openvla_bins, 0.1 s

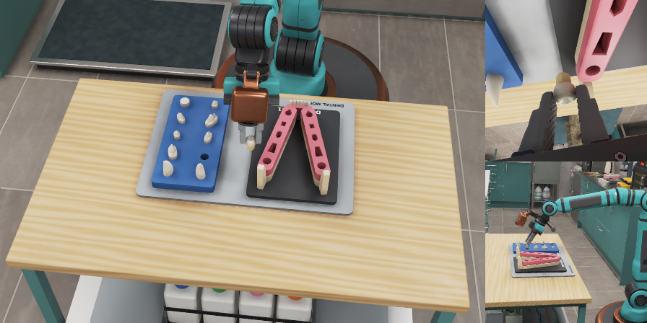R 17 -50 1395, -1 95 32, 100 2 -2, 22. Camera 1983, -1 -66 -76

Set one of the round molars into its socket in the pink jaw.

147 130 124 128 125 125 36
